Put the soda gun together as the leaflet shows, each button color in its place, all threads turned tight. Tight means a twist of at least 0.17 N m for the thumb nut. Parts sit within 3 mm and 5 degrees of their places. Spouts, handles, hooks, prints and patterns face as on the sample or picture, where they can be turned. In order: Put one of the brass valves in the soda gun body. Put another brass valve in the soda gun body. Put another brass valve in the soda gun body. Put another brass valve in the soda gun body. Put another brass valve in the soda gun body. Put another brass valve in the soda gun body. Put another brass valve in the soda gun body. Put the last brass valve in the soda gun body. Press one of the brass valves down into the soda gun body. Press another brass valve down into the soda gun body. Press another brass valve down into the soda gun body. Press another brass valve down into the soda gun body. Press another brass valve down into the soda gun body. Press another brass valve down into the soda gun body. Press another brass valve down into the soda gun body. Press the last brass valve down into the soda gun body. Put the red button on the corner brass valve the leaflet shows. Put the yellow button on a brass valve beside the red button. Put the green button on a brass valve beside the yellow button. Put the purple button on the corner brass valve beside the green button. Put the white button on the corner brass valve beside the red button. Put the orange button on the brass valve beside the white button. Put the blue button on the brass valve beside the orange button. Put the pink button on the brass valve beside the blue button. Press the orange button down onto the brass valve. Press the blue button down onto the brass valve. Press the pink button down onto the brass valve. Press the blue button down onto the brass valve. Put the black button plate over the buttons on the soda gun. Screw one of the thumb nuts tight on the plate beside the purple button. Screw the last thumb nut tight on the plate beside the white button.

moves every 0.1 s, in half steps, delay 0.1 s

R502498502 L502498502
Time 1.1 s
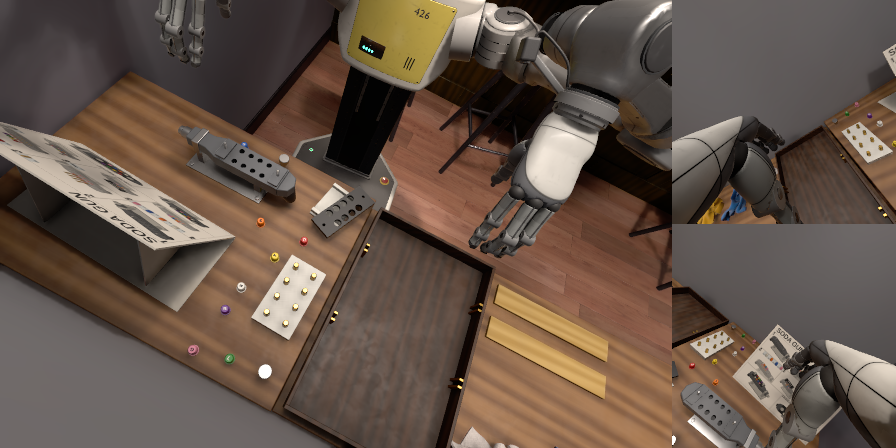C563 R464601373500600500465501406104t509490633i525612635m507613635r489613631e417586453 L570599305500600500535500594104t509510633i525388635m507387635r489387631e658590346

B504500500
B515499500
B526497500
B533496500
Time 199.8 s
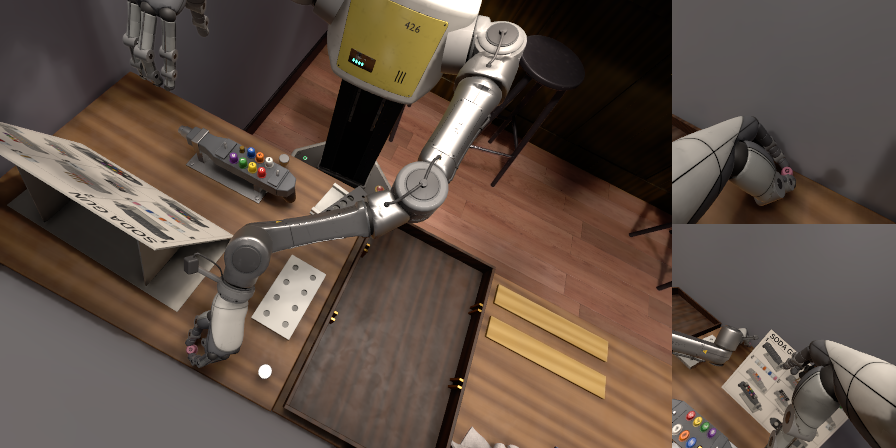C563 R457601360500600500465501406104t509490633i525612635m507613635r489613631e411586439 L461683264442580482470500595001t517461633i517435635m507452573r489456564e565639334

L534402547500538500500t503470486m500500497e587450454
L537406558500540500500t503470486m500499497r500499498e584446460
L538410564502540500500t503470486
L540412568502540500500t503470486r500499499
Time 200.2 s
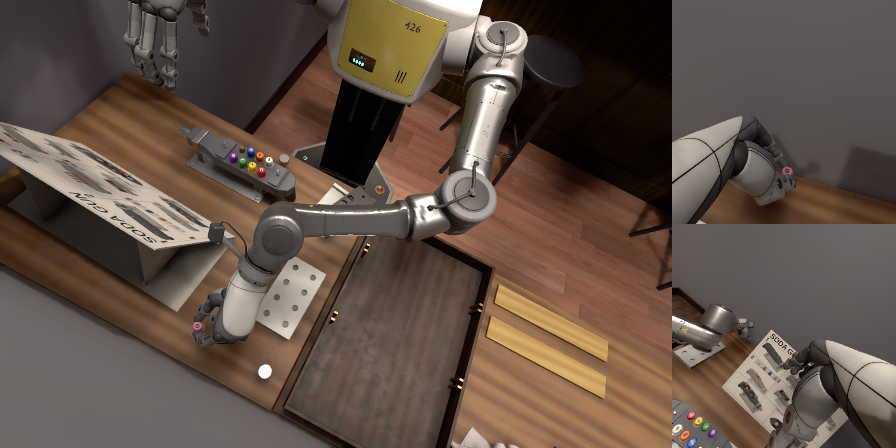C563 R458600360500600500465501406104t509490633i525612635m507613635r489613631e411586439 L467664273440580496494501600001t517461633i517435635m507452569r489455561e583629324

L540412566502542500500t503470486
L540414568502542498500t503470486e565442488
L537418574502542498500t503470486e559440491
L533426581502540500500t503470486e549444497
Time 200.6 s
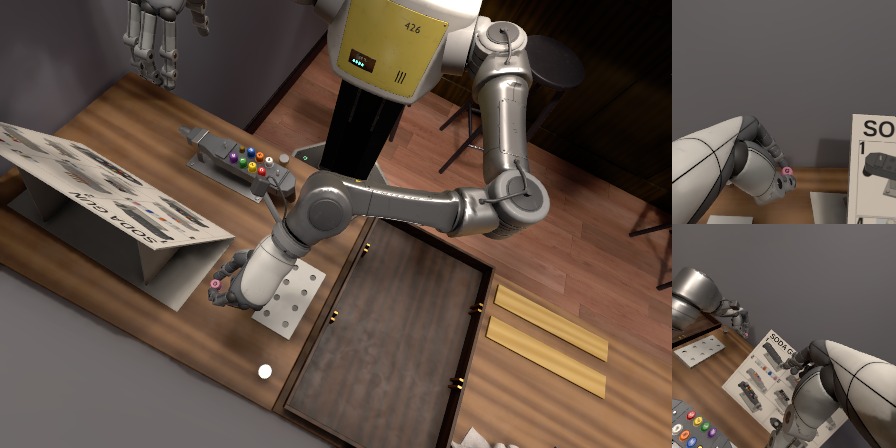C563 R458600360500600500465501406104t509490633i525612635m507613635r489613631e411586440 L474647288441580513523501597002t517461633i517435635m507451568r489454560e598618320

L521452594502540500500t503470486
L510476605502542500500t503470486i506531485
L500500610502542500500t503470486
L494516610500540500500t503470486
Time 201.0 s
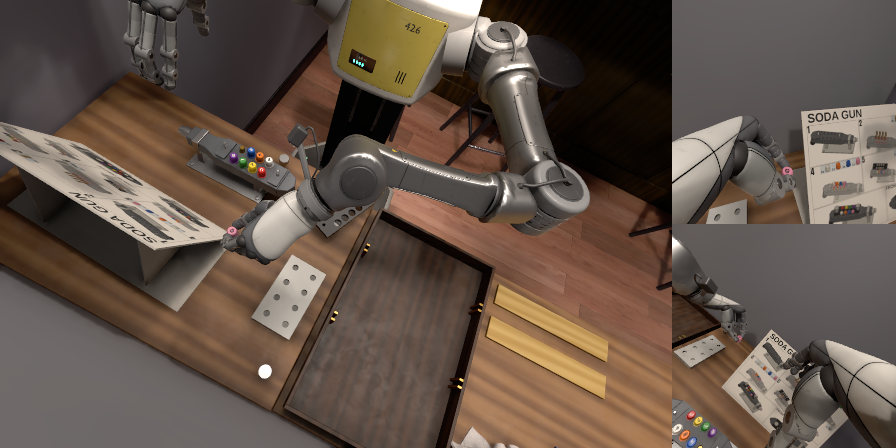C563 R458600360500600500465501406104t509490633i525612635m507613635r489613631e411586440 L479636308448580529549500587002t517461633i517435635m507451568r489454560e607611320

L490526612500540500500t503470486e490510499
L490526612502540500500t503470486
L490526612502540500500t503470486
L489528613502542498500t503470486
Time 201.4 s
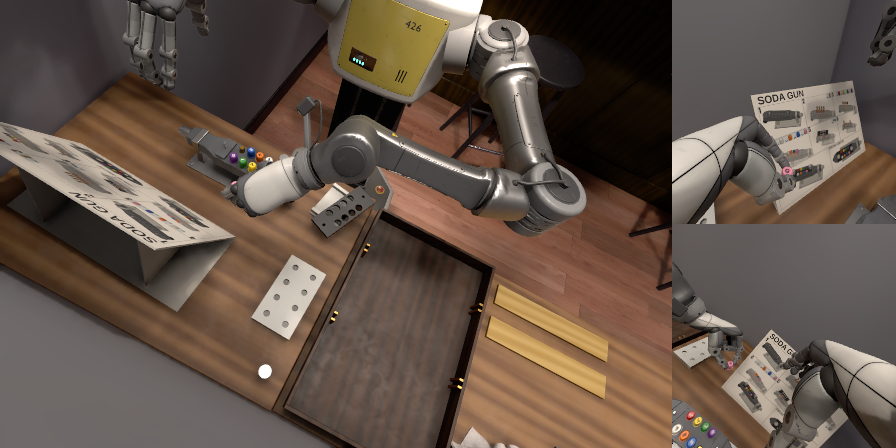C563 R457600360500600500465501406104t509490633i525612635m507613635r489613631e411585440 L477640331458580543572501569002t517461633i517435635m507451568r489454560e606612320

L488526611502540500500t503470486
L488528611500540500500t503470486
L488534605500540500500t503470486e453510504
L491542596500536500500t503470486
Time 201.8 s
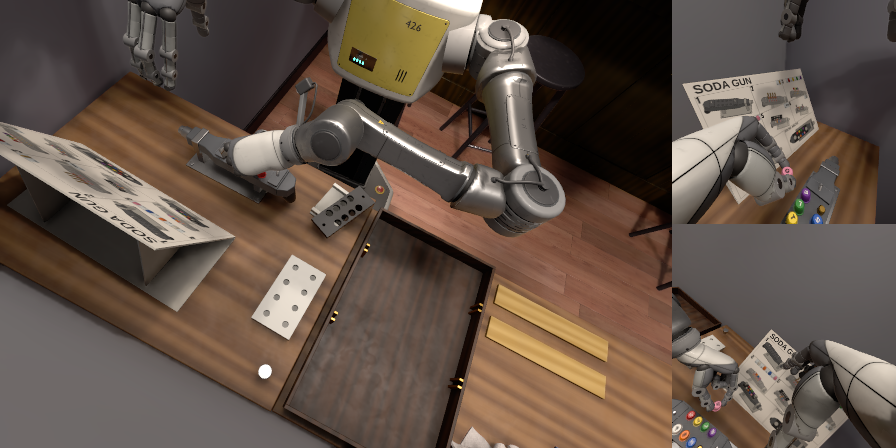C563 R457601360500600501465501406104t509490633i525612635m507613635r489613631e411585440 L475647355473580553589500546002t517461633i517435635m507451568r489454560e599616320

L494548562502524500500t503470486
L499546528502514500500t503470486
L503530508t503470486
Lt503470486
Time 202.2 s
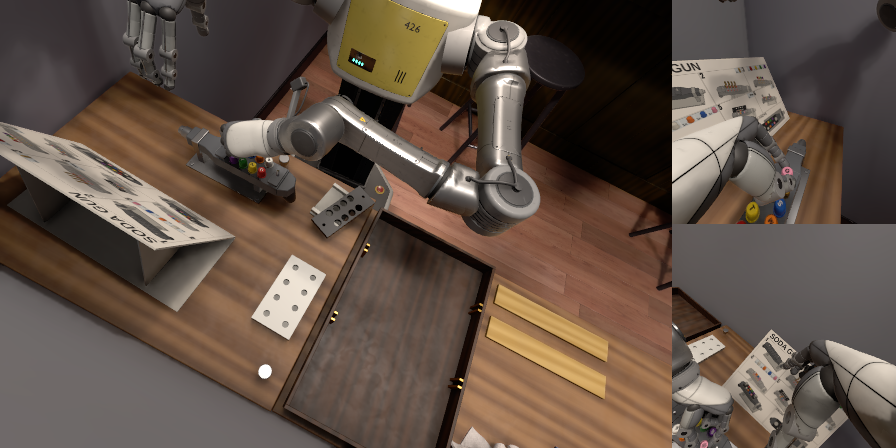C563 R457601360500600500465501406104t509490633i525612635m507613635r489613631e411586439 L473657369484580558596500527002t517461633i517435635m507451568r489454560e592621321

Lt503470486
Lt503470486
L502500500t503470486
L506510501t503470487
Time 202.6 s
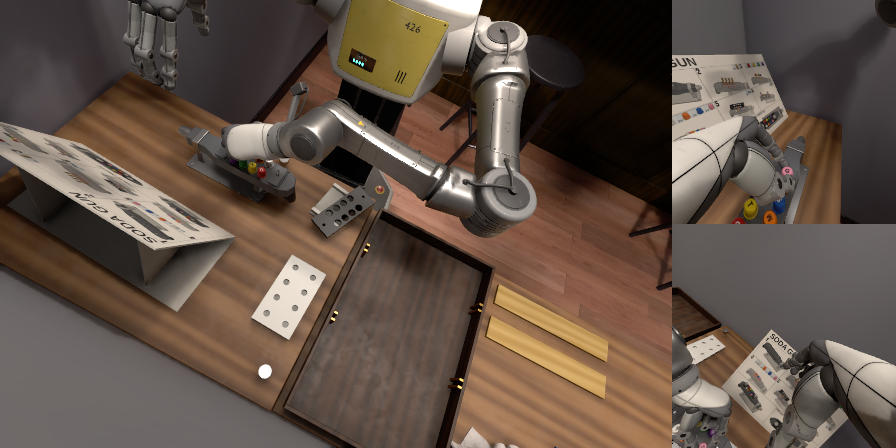C563 R458600360500600500465501406104t509490633i525612635m507613635r489613631e411586439 L473658369484580558596500527002t517461633i517435635m507451568r489454560e592621321

L510518501t503470487
L510520503t503470486
L506518503t503470486
L502512502t503470486
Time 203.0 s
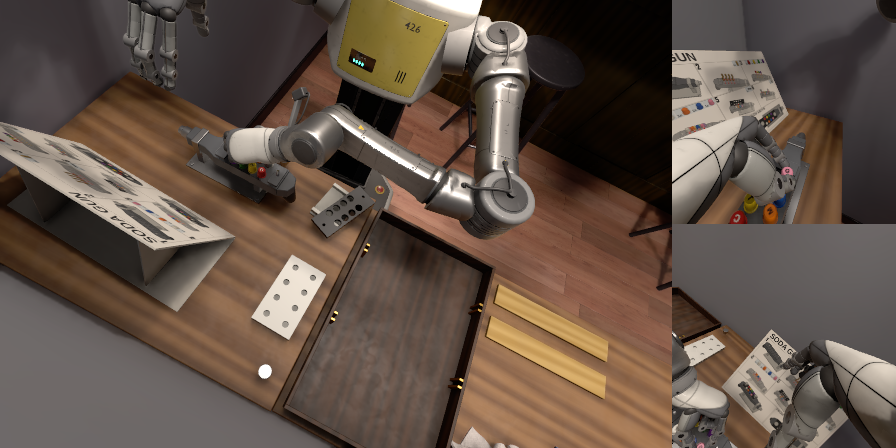C563 R458601360500600501465501406104t509490633i525612635m507613635r489613631e411586439 L474661369484580558596500527002t517461634i517435635m507451568r489454560e593624321

L502506500t503470486
L500500500t503470486
L498500500t503470487
L500500500t503470487
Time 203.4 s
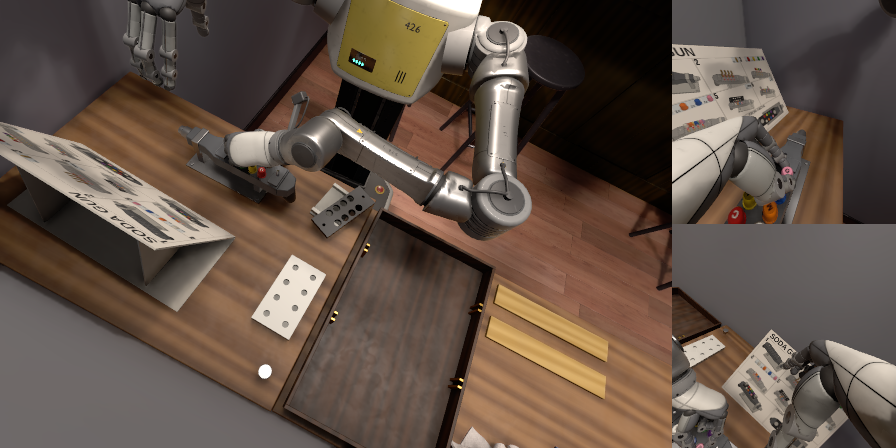C563 R457601360500600500465501406104t509490633i525612635m507613635r489613631e411586439 L474663369484580558596500527002t517461633i517435635m507451568r489454560e593625322

L504502502t503470487
L506508503t503470486
L506514501t503470486
L504522500t503470487
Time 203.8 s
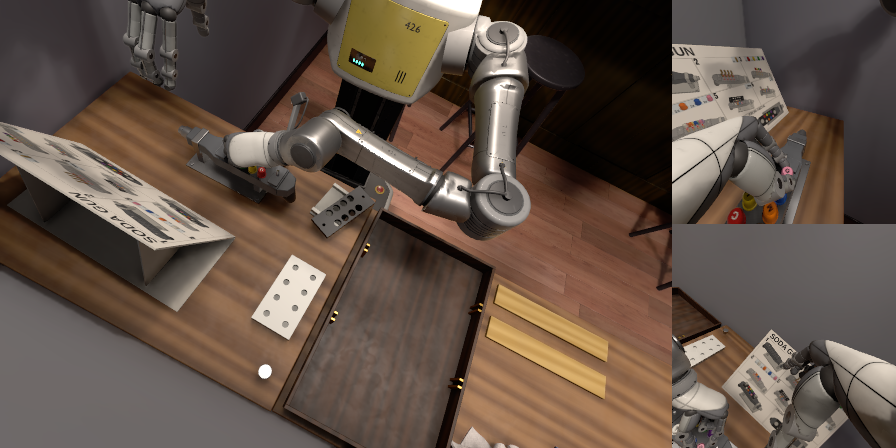C563 R458600360500600500465501406104t509490633i525612635m507613635r489613631e411586439 L474664369484580558596500527002t517461633i517435635m507451568r489454560e593627322

L504526500t502471487
L506524499t502471487
Lt503470486
Lt503470486
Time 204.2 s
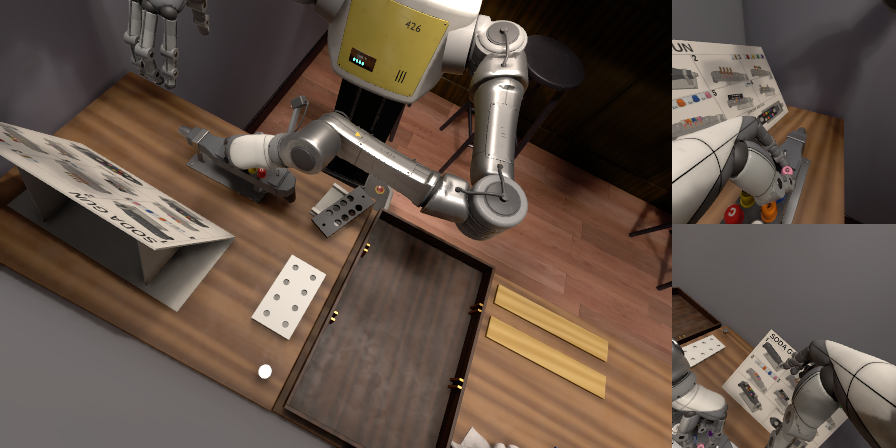C563 R458600361500600500465500406104t509490633i525612635m507613635r489613631e411586439 L474666370483580558596501527001t517460633i517434635m507451568r489454560e593628322

Lt503470486
L504516496t502477491i504524490
L504506498t501492498i501509498
L502496500t500501500i499500500
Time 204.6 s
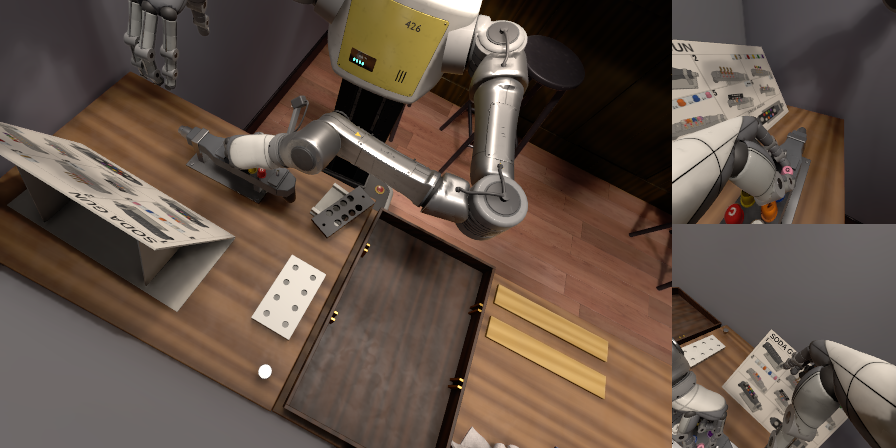C563 R458600360500600500465500406104t509490633i525612635m507613635r489613631e411586439 L474666370483580558596500527001t517460633i520434635m507451568r489454560e593628322

L502496500i498500500
L504496500t500501499i499500499
L506494501i500500499
L504492500t500503500i500498499
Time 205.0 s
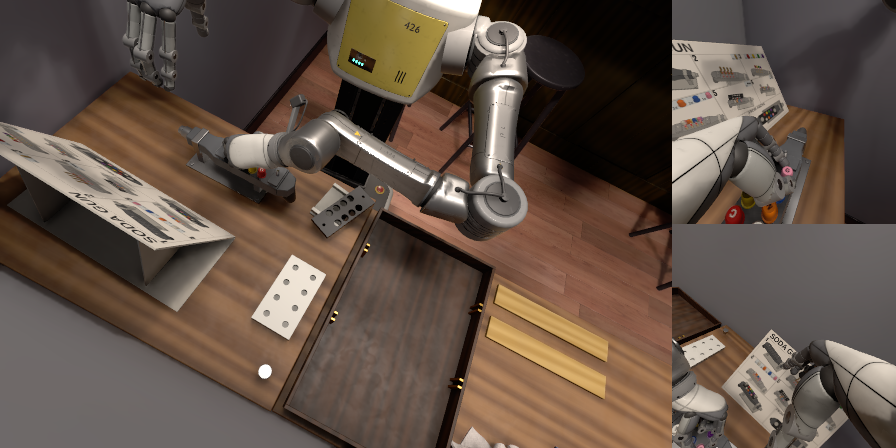C563 R457601360500600501465501406104t509490633i525612635m507613635r489613631e411586439 L474665369484580558596500527004t517462633i517431635m507451568r489454560e592627322

L504482500t499508501i500496500m500501503r500501503
L504474500t498510501i499495500m500501506r500501506e498472498
L502470502t499506501i499497501m500500506r500501506e498470498
L502468502i499500500m500500507r500501506e494476499
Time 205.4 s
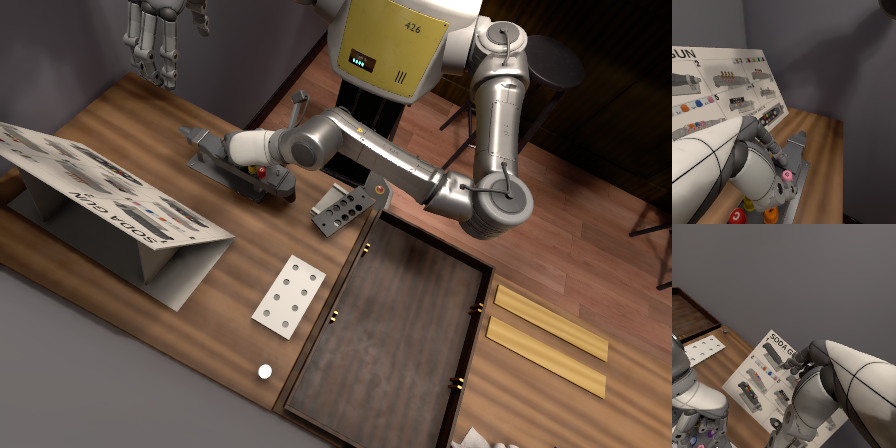C563 R458600360500600500465501406104t509490633i525612635m507613635r489613631e411586439 L474661369484580558596500527016t515471634i516426635m507452573r489455565e593623321

L502468502i500502500m500500502r500501505
L504470502t500499500m500500502r500501504
L504482502m499500502
hold
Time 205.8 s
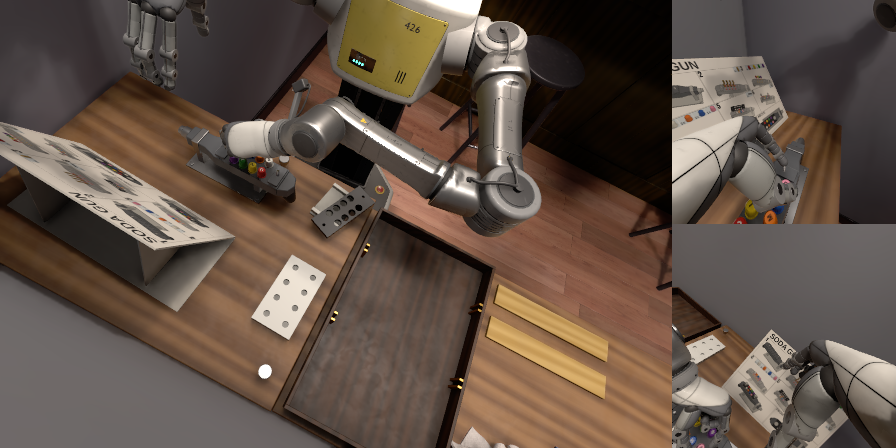C563 R458600360500600500465501406104t509490633i525612635m507613635r489613631e411586439 L474656369484580558596500527015t515471634i516427635m507453576r489456570e593620321

Lm500500502
L502498502m500500502
L502494502t500499500i499501500m500500502
L502482502498500500500t501495500i500505500
L504468502494496499500m500500501
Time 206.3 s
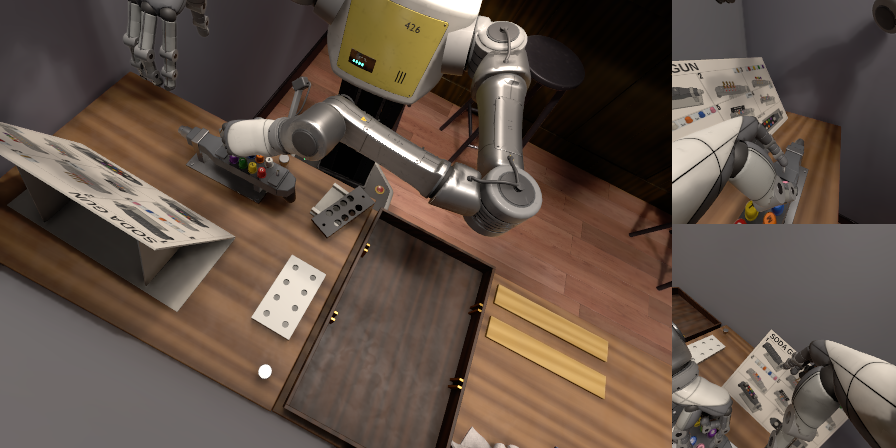C563 R458601360500600500465501406104t509490633i525612635m507613635r489613631e411586439 L474655369484580558596500527013t515470634i516428635m507453579r489456571e592619321

L506462503486488495500t501496500i501505500
L506464505479482492500t500496500i500505500
L506466505475480492500i500505500
L510468503473480489500t500496500i500505500
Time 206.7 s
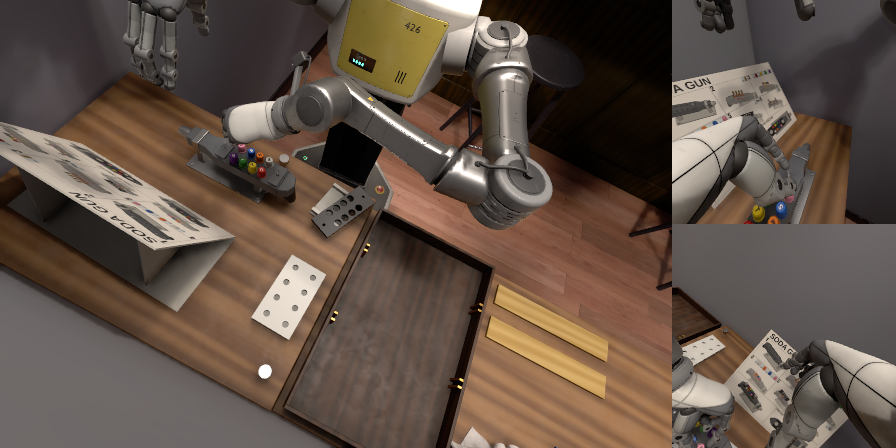C563 R458600360500600501465501406104t509490633i525612635m507613635r489613631e411586439 L474648369482587547593500536004t516464634i517435636m507453580r489456571e591611322

L514472497475480490500t501496500i501505500
L518478496475480488500t501496500i501506500
L521494494475478486500t501496500i501506500
L521508494475478486500t501496500i501505499
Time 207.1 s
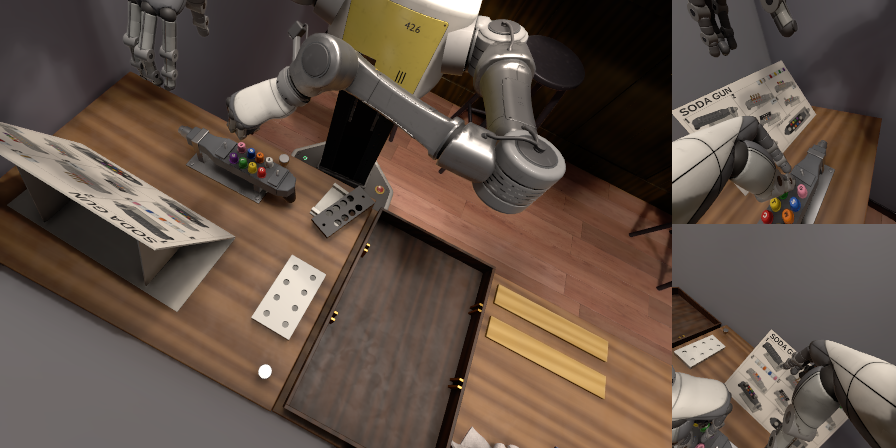C563 R458601360500600501465501406104t509490633i525612635m507613635r489613631e411586439 L477643368484595527587500550000t517459634i518441636m507453580r489456571e587600324

L514520497477480484500t500496500i500503499
L510526501477480484500t501496500
L504528502478480482500t500496499i500505499m500500499r500500499
L502528504480480482500i501506498m500500497r500500497
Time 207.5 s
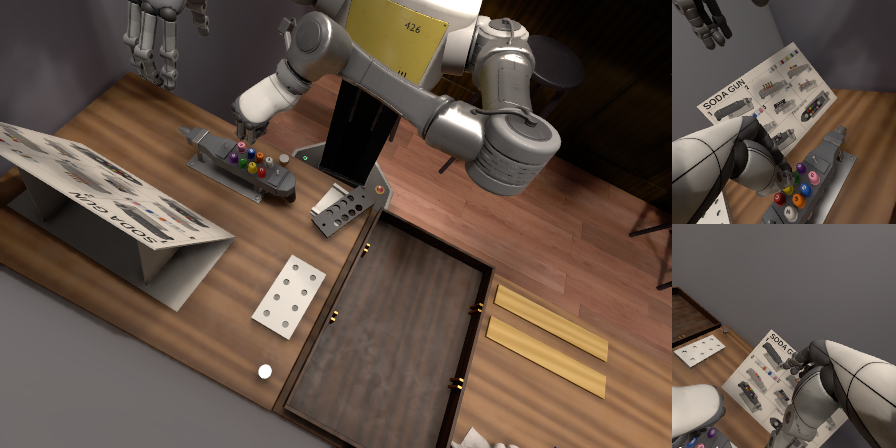C563 R458601360500600501465501406104t509490633i525612635m507613635r489613631e411586439 L480648366492599509578500563000t517456635i518443636m507453580r489456571e580593327

L502532504485486489500t500496498i501507498m500500496r500500497
L504534502493492493500r500500497e473506510
L504522500m500500497r500499498e485506505
L504506500498500500500t500496499r500499498
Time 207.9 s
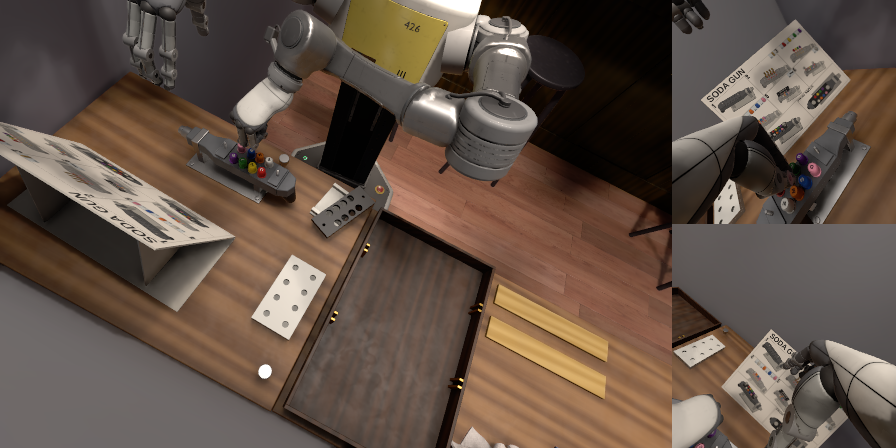C563 R457600360500600500465501406104t509490633i525612635m507613635r489613631e411586439 L480655366500600501571500570000t517457634i518445636m507453576r489456567e571591331

Lm500500498
hold
L504498502500498500500i501504499
L510504499500490500500
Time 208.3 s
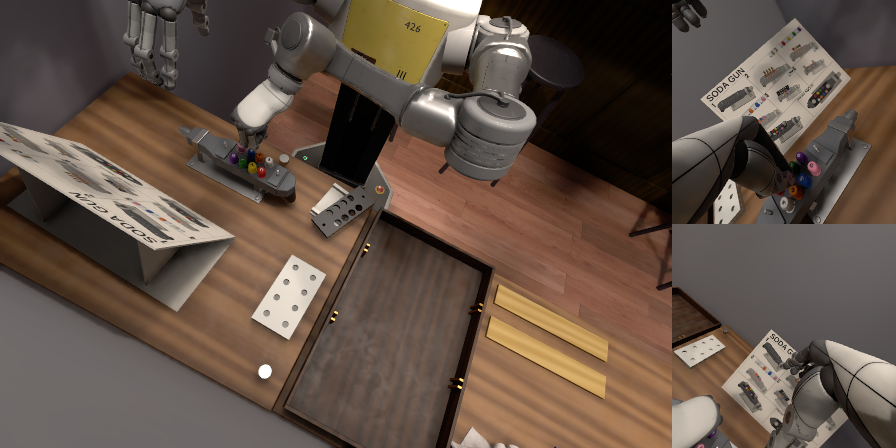C563 R458601360500600500465501406104t509490633i525612635m507613635r489613631e411586439 L480655366500600500572500570000t517458635i518445636m507453574r489455566e570591331

L516512496500482500500
L520518496500478500500
L520518498500480500500
L514512499500488500500
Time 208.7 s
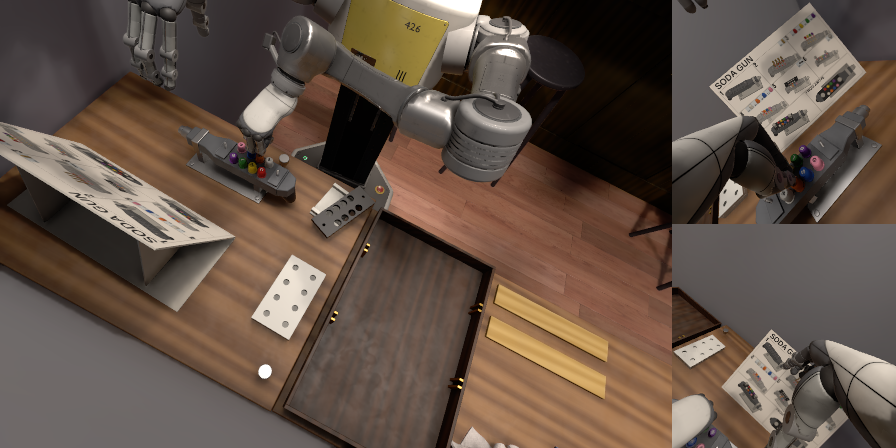C563 R458601360500600501465501406104t509490633i525612635m507613635r489613631e411586439 L483658365500600500562500579000t517457635i518445636m507453574r489455566e570592331

hold
L502498500t501496499
hold
Lt501497498
Li501503499
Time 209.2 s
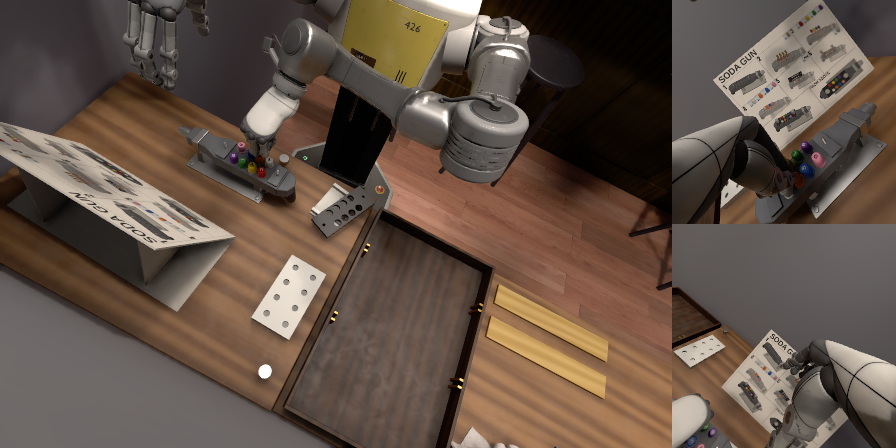C563 R458601360500600500465501406104t509490633i525612635m507613635r489613631e411586439 L484659365500600500559500581000t517458635i518445636m507453574r489455566e569593331

L504500500
L504508500
L504518500
L504526500i500501499
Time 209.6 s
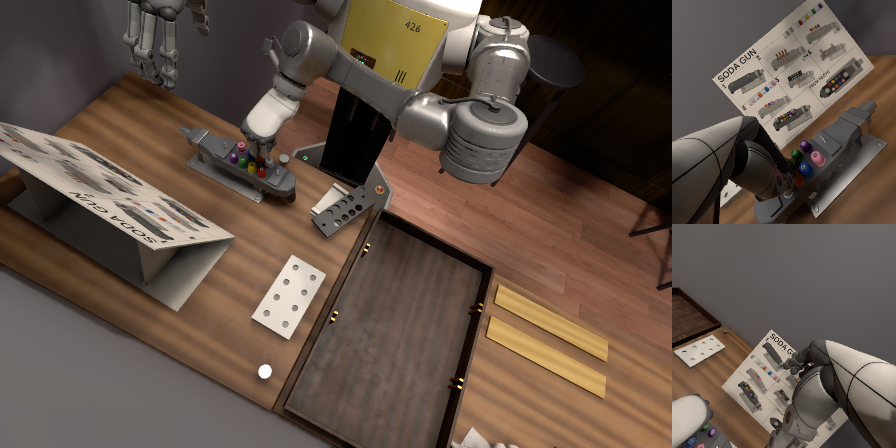C563 R458601360500600500465501406104t509490633i525612635m507613635r489613631e411586439 L484661365500600500559500581000t517459634i519447635m507453574r489455566e569594331

L506528501
L508524503
Lt504480493i502514493
Lt504481494i502514494
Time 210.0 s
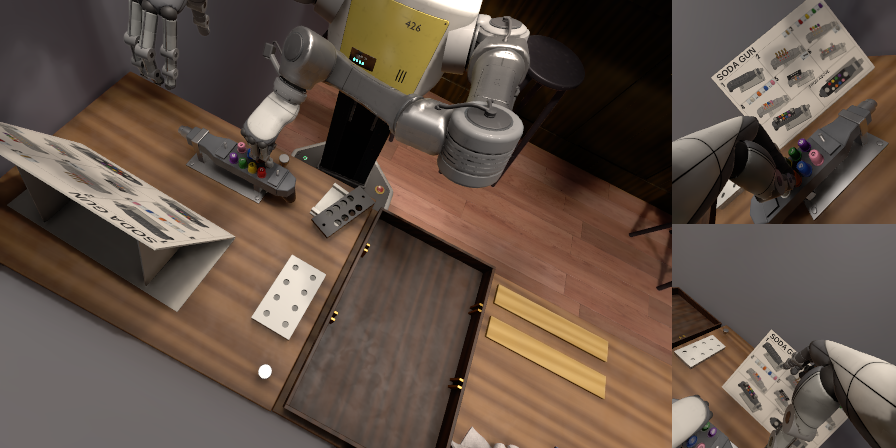C563 R458600360500600500465500406104t509490633i525612635m507613635r489613631e411586439 L484662364498600499559502581000t517460634i519448635m507453574r489455566e569596331

Lt503483495i502512495
L508520501t504481494
L506504503t504482494i502509496e498496502
L500490504t503484495i500508496e493484507
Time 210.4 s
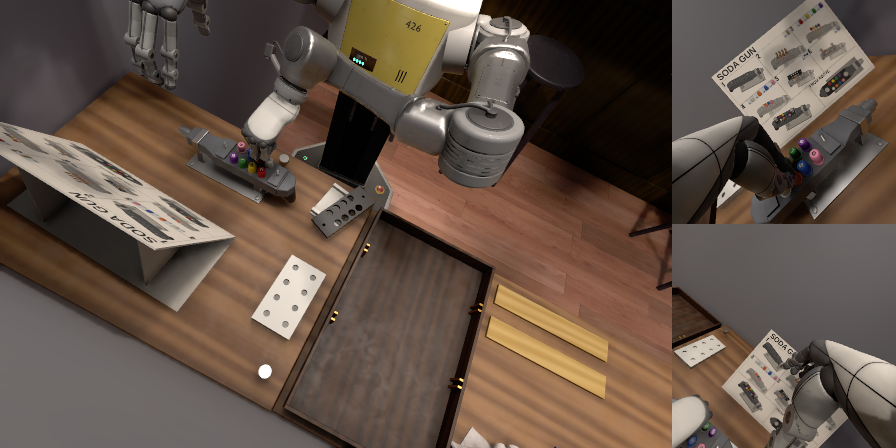C563 R458600360500600500465500406104t509490633i525612635m507613635r489613631e411586439 L484662364499600500559501581000t517459634i521449635m507453574r489455566e569596331

L481484512t502477492i500518492
L466484521t503477491i501520490m500500499r500500499
L476496518t502477491i502523490
L493510507t502481493i502518492
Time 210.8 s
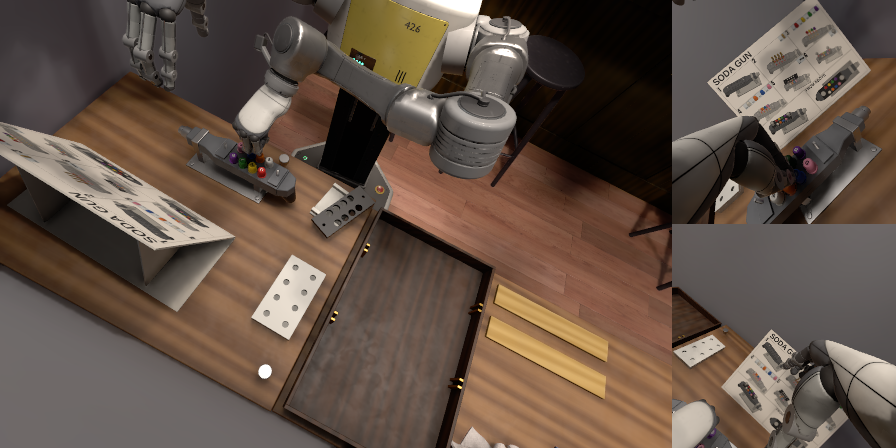C563 R457601360500600501465501406104t509490633i525612635m507613635r489613631e411586439 L479660367500600500559500581000t517456634i519446635m507453573r489455565e565593333

L504522500t503478491i504521490
L506528499t501495499i500501500m500500502r500500501
L508526501t503479493i503516493
Lt504469486i505526487m500499500
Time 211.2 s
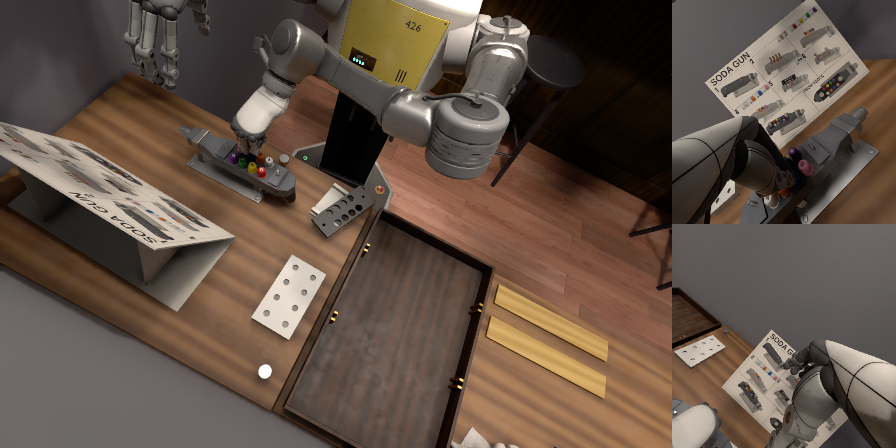C563 R458600360500600500465500406104t509490633i525612635m507613635r489613631e411586439 L478662367498600499559502581000t517458635i518447635m507453574r489455566e564595333

Lt504470487i505525488m500500498r500500499
Lt501495499i500501500
Lt501497499i500497501m500501502r500501502
L508530499m500500505r500501504
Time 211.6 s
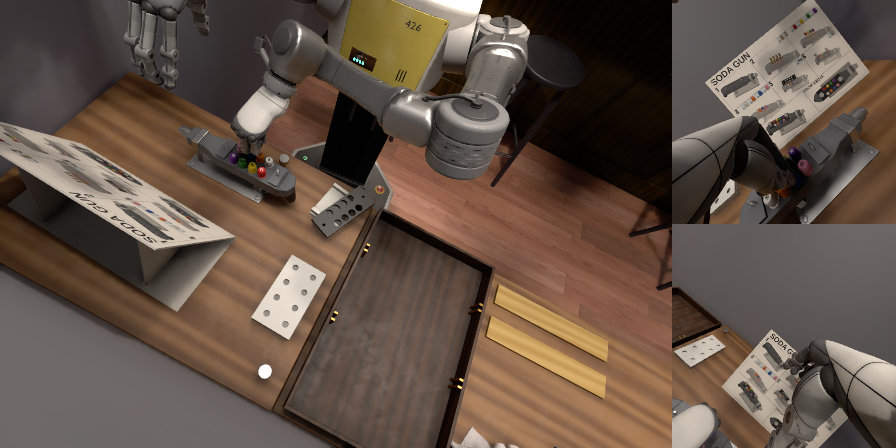C563 R458601360500600500465501406104t509490633i525612635m507613635r489613631e411586439 L478662367498600499559502581000t517459636i518448635m507453573r489455565e564595333

L508534499t502489497i501504499m500500505r500501504
Lt505462482i506530483m500499500r500499500
Lt505461481i506531482m500500497r500500497
Lt502486495i501507497r500500497
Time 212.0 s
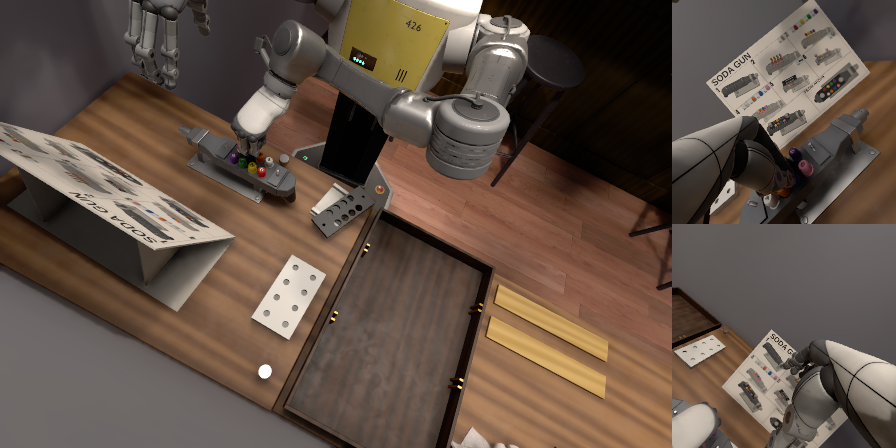C563 R458600360500600500465500406104t509490633i525612635m507613635r489613631e411586439 L478662367498600499559502581000t517458635i519449634m507453576r489456567e564596333

L510534501t501489497i500503499r500500499
L510530501t502484495i501508497
L508512503t505460480i506531481m500500498r500499499
L502490502t501495499i500497501m500500501r500500501
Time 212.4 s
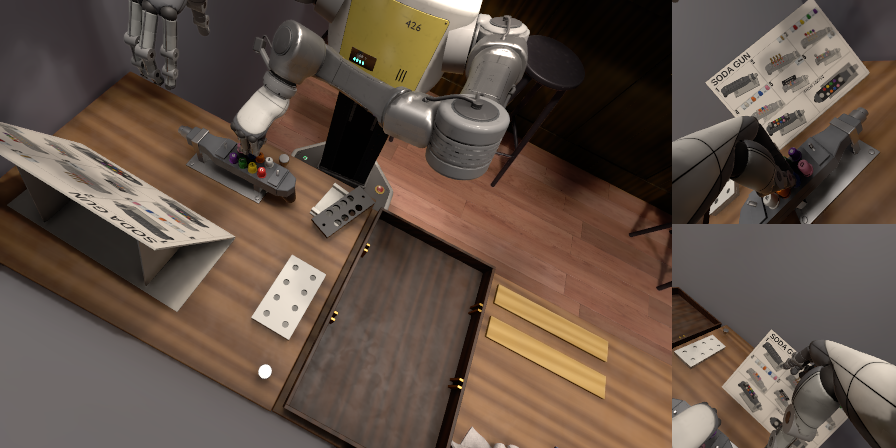C563 R458600360500600500465500406104t509490633i525612635m507613635r489613631e411586439 L478662367498600499559502581000t517458635i519448635m507453574r489456566e564596333

L483484510m500500503r500501503e478486516
L468484521t502481493i502513494e466484525
L476496520t504471487i505526487m500500499r500500499e472496517
L493510509t504467485i506529485m500500497
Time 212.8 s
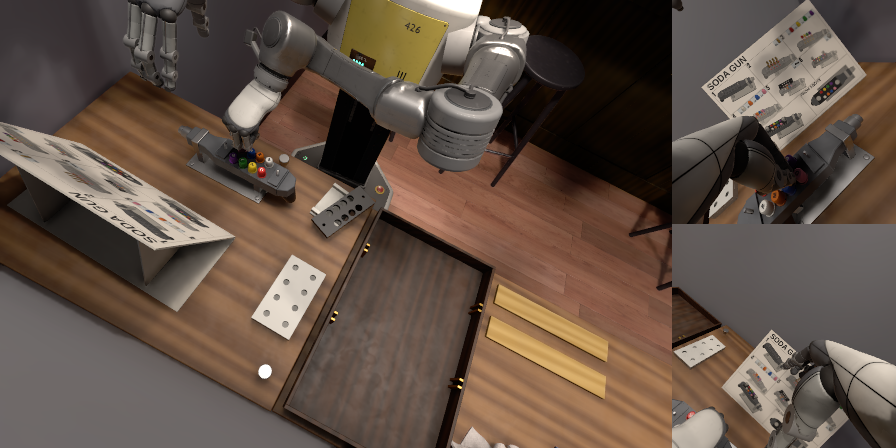C563 R458601360500600501465501406104t509490633i525612635m507613635r489613631e411586439 L474660370500600500559500581000t517456635i518445635m507453576r489457568e560593336

L504524500t505460478i508537478m500500497r500500497
L506530499t505462480i508535479m500500497r500500497
L508526499t504468485i506528485m500500497
L508526501t503470487i505526487m500499498r500499498
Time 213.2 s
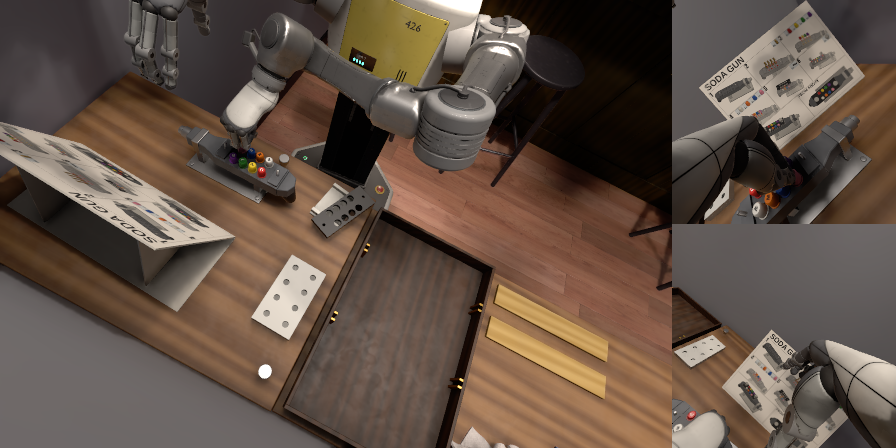C563 R458600360500600500465500406104t509490633i525612635m507613635r489613631e411586439 L473662370498600500559501581000t517456635i518447635m507453572r489456564e559595337

Lt503471487i505525487
Lt503474488i504522489r500499499
Lt501492497i501504498m500500502r500500502
L508530501t504469486i505526487r500500502
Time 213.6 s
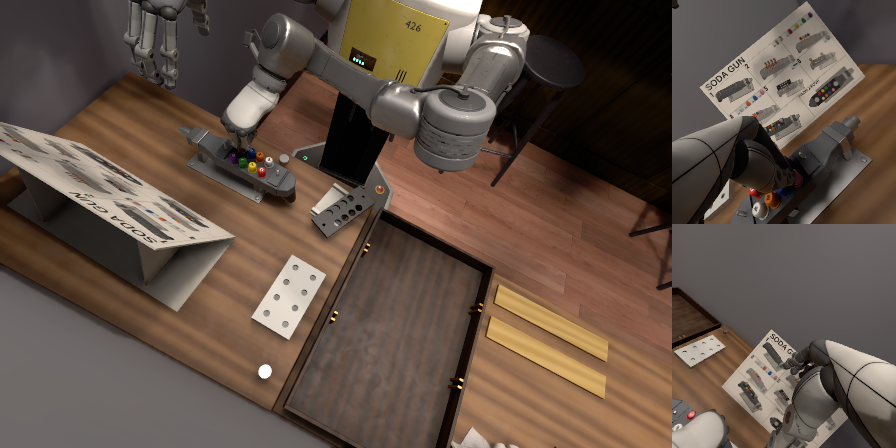C563 R458600360500600500465500406104t509490633i525612635m507613635r489613631e411586439 L473662370498600499559502581000t517457635i519447635m507452571r489455563e559595336

L508534503t506456476i508538476m500500499r500499500
L508536503t506456476m500500497r500499498
Lt501493498i500501499m500500498
Lt500497500i499497501m500501504r500501502
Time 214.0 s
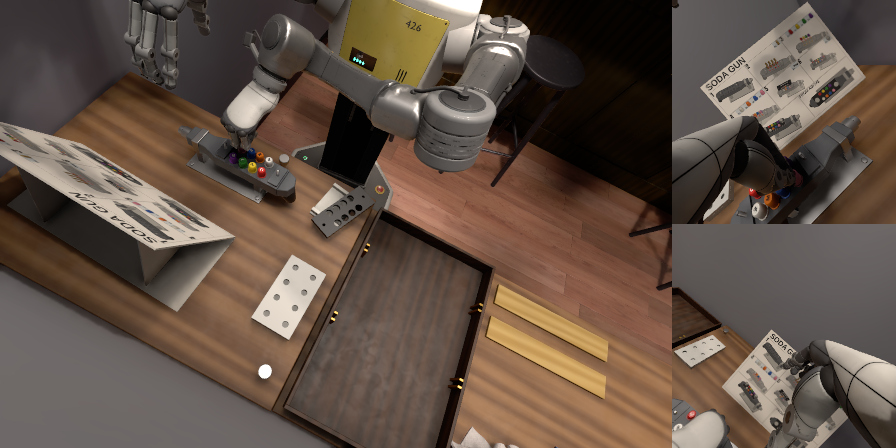C563 R458600360500600500465500406104t509490633i525612635m507613635r489613631e411586439 L473662370497600499559502581000t517457635i519448635m507452570r489454563e559595336

Lt504467485i505527486m500501506r500502505
Lt505461481i507532482m500500502r500501501
L510538501t501496499i500498501
Lm500500501r500500501
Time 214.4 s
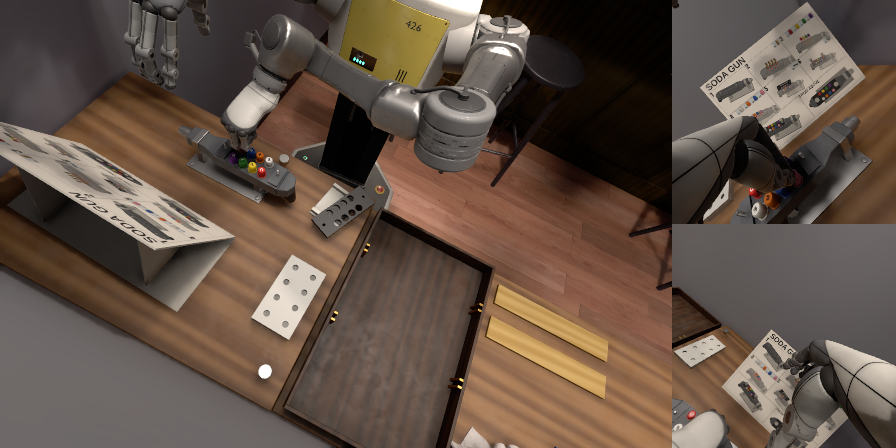C563 R458600360500600500465500406104t509490633i525612635m507613635r489613631e411586439 L473662370497600499559502581000t517457636i519447635m507453574r489456565e559596336

L510540501m500500504r500501504
Lt506456477i508538476m500500501r500500502
Lt505461481i507534480m500500497r500499498
Lt504467485i505528484r500500497
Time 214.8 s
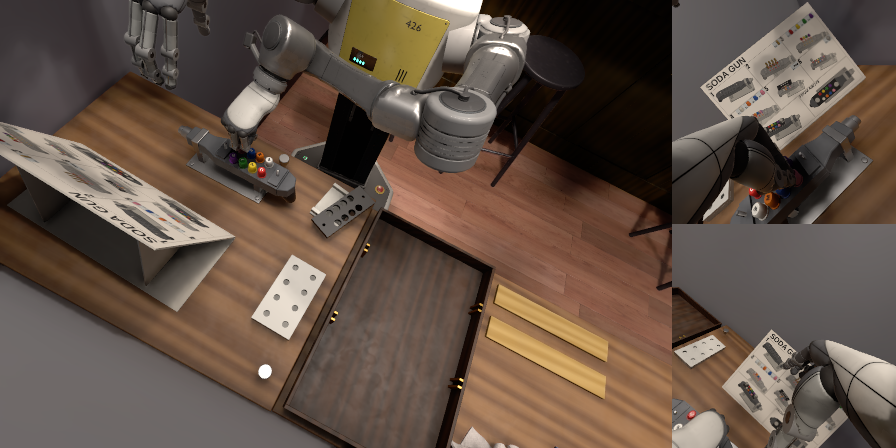C563 R458600360500600500465500406104t509490633i525612635m507613635r489613631e411586439 L473662369497600499559502581000t517458636i519448634m507453576r489456568e559596336

L508534503t503472489i504522489m500500497r500500497
L506516505t503477492i503516493r500499498
L503494506t502483495i502511496m500499500r500499500
L502480504t501487496i501508497m500500502r500500502
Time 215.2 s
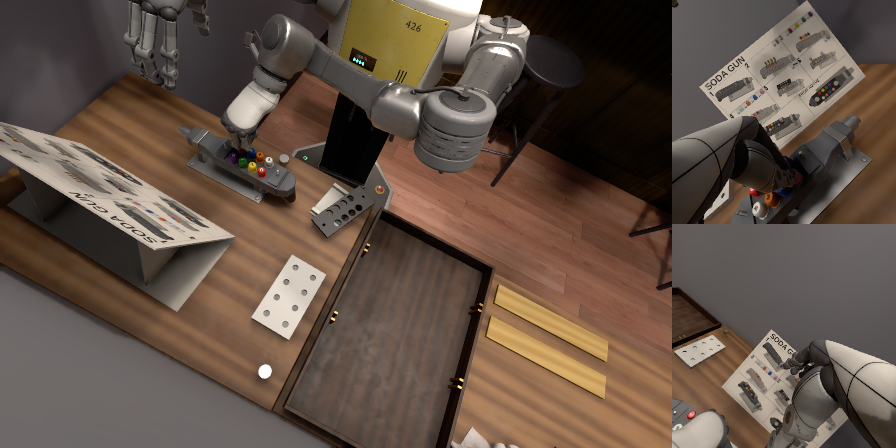C563 R458601360500600500465501406104t509490633i525612635m507613635r489613631e411586439 L473662370499600500559501581000t517458636i519448634m507453572r489455564e559595336

L502468504t502487496m500500503
L504464502t501495499i498497501m500501504r500501504
L504464502m500500504r500501504e504474504
L504466500m500500504r500501504
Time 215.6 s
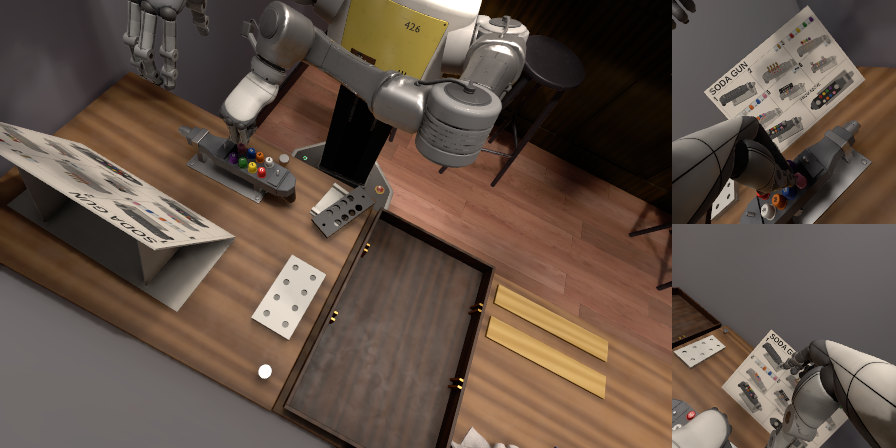C563 R458600360500600500465500406104t509490633i525612635m507613635r489613631e411586439 L473655370500600500559500581000t517458636i518445636m507453577r489456568e560590337

L502470500t501493498i501504499
L502482500
L502492502t501494498i501504499
Lt501496498i500502499r500500499
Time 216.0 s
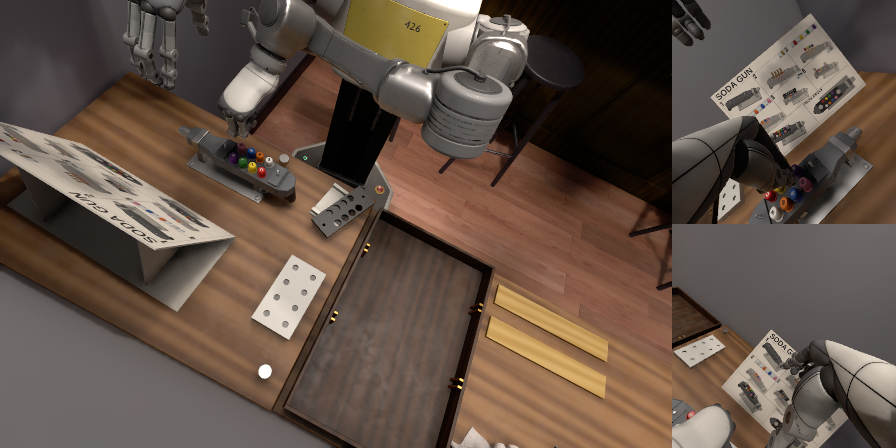C563 R457600360500600500465501406104t509490633i525612635m507613635r489613631e411586439 L473651370500600500559500581000t517457636i518444636m507453579r489457571e560588338

hold
Lt501496499i500501500
Lt501496499i500498500r500500501
L504500500m500500501
hold
L504500500t501496499
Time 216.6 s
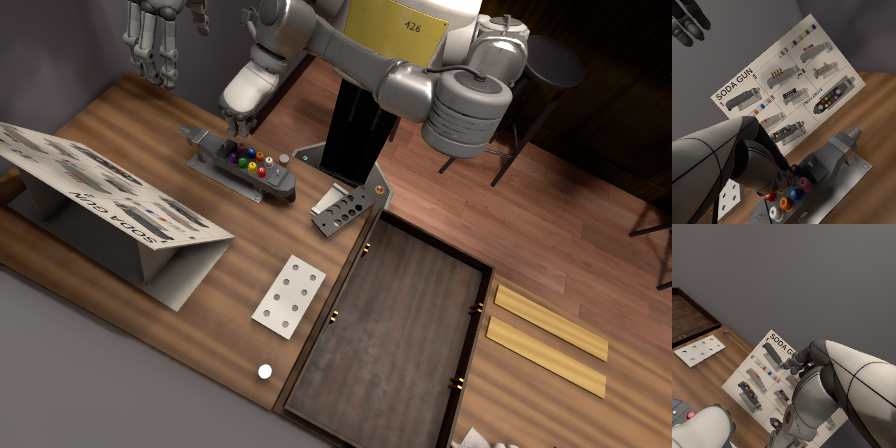C563 R458600360500600500465501406104t509490633i525612635m507613635r489613631e411586439 L473652370500600500559500581000t517459636i519446635m507453580r489457571e561588338

Lt501496499
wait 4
Lt501497499
Li500498501
hold
Lr500500501
Lt501494498i500502499r499500500
